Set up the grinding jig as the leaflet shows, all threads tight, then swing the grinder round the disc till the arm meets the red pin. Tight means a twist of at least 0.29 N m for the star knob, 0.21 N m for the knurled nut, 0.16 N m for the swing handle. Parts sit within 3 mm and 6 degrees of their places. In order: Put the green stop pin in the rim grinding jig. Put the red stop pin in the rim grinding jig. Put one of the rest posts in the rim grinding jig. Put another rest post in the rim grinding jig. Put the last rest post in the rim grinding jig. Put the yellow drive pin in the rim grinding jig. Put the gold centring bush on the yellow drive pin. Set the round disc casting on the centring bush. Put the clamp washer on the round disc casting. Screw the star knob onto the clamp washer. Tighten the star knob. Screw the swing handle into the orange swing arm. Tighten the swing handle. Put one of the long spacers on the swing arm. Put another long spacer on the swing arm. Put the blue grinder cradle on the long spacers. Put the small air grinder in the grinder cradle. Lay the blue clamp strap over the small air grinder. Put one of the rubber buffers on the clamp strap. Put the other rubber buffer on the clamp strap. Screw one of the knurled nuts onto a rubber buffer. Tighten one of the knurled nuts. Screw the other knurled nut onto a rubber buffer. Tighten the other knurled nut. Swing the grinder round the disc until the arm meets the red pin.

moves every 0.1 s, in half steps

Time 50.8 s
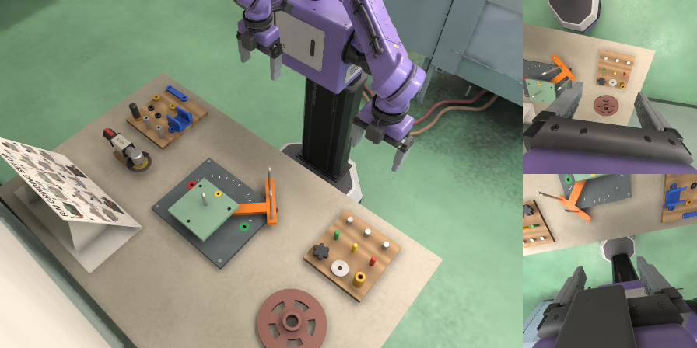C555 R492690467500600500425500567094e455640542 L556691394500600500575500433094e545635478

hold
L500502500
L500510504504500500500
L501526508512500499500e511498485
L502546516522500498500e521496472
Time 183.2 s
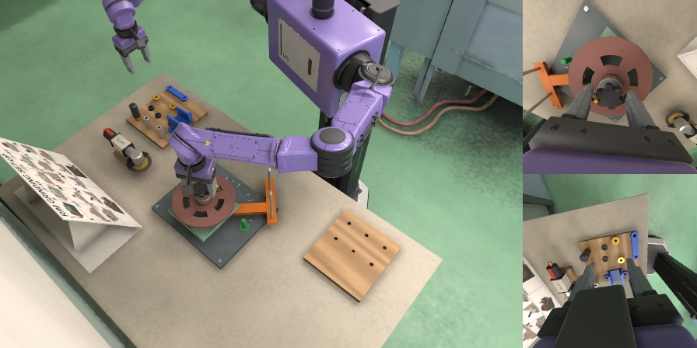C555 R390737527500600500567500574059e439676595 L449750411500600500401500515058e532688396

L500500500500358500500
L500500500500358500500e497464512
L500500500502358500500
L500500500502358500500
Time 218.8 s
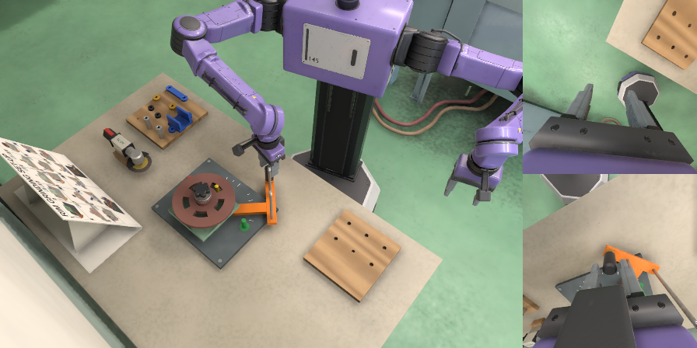C555 R496760435500600500566500425037e443687497 L618738395500600500409500543059e671702456

R500500500500358500500
R500500500500358500500
R500500500500358500500
R498500502500356500500
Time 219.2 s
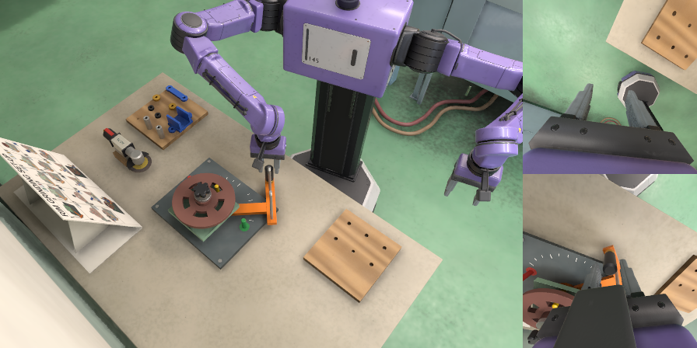C555 R496760435500600500600500498037e444685497 L618738395500600500409500543059e671702456

R500498500500356498500
R500498500500356498500
R500500500500356500500
R500500500500356500500
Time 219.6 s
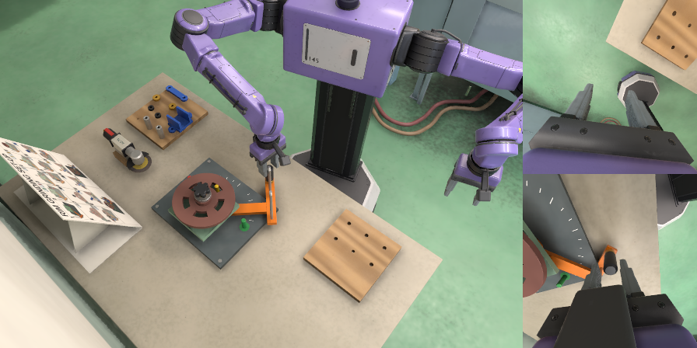C555 R496760435500600500568500574037e444682498 L618738395500600500409500543059e671702456

R500500500500356500500
R500500502500356500500
R498500500500356500500
R500498500500356500500
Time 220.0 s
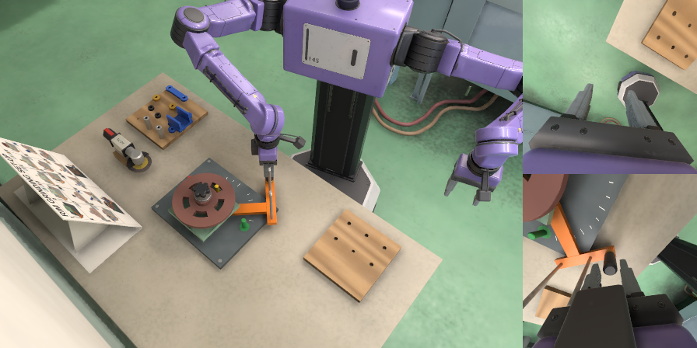C555 R496760435500600500490500600037e445680498 L618738395500600500409500543059e671702456

R500498500500358500500
R500500500500358500500
R500500500500358500500
R500500500500356500500
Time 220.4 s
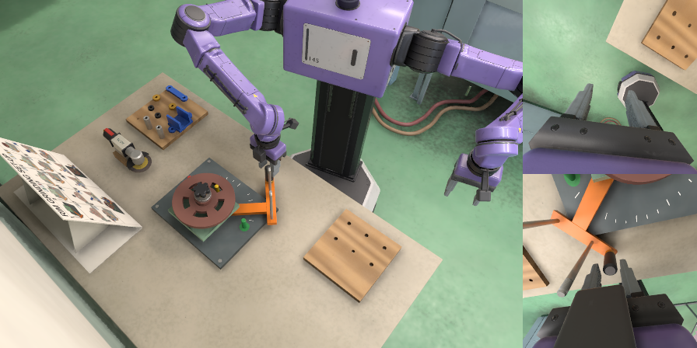C555 R496760435500600500420500560037e446679497 L618738395500600500409500543059e671702456

R500498500500356500500
R500500500500364500500
R500500500500402500500
hold
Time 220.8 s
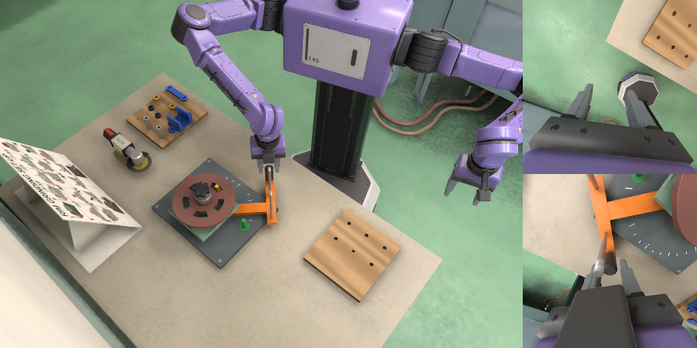C555 R496760435500600500400500492037e446678497 L618738395500600500409500543059e671702456

hold
hold
hold
R500500502500546500464
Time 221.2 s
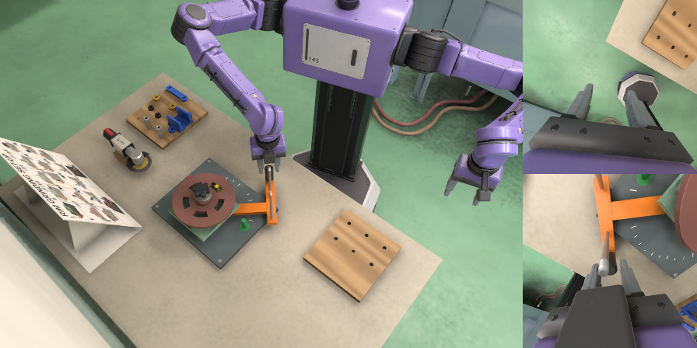C555 R496760435500600500401500489034e446678497 L618738395500600500409500543059e671702456

R500500502500594500500
R500500502500632500500
R500500502502642500500
R500500502502644500500
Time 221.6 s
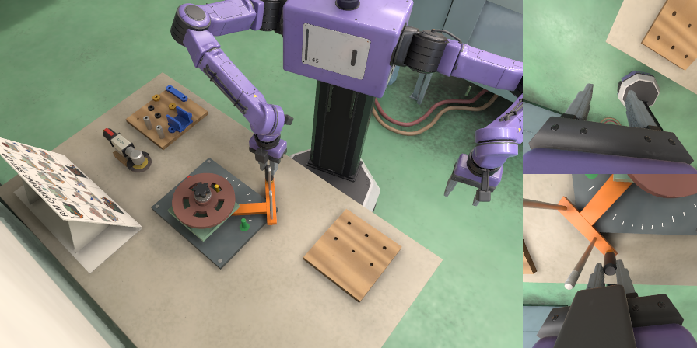C555 R496760435500600500418500558025e446679497 L618738394500600500409500543059e671702456

R500500502500644500500
R500500500500644500500
R500500500500644500500
R500500500500644500500
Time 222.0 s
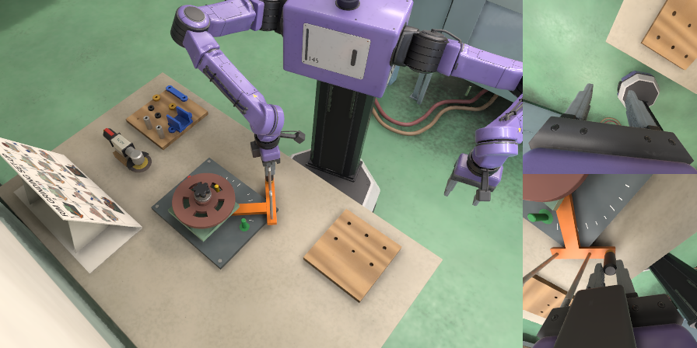C555 R495760435500600500478500598025e445680497 L618738395500600500409500543059e671702456

R500500500500644500500e492516501
R500500500500644500500
R500500500500644500500
R500500500500644500500
